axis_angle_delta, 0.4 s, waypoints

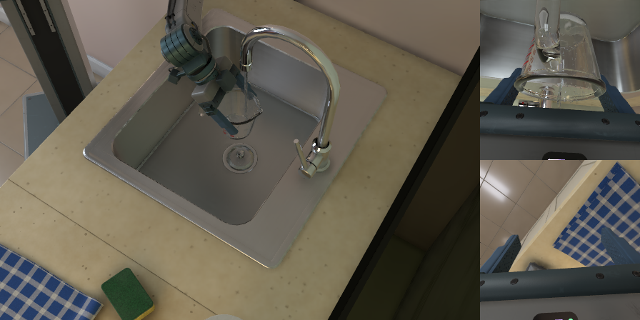R 725 -239 1084, 0 0 -100, 0 100 0, 110. L 498 478 986, 38 52 -77, -81 59 0, 95. Camera 1224 318 2055, -49 11 -87, 21 98 0

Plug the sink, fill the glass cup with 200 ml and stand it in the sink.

right position: 0.0 -0.1 0.0; rotation: 0.79 -0.62 0.01 0.1
left position: 0.0 0.1 0.2; rotation: -0.02 0.01 1.00 0.9; gripper: 8.5
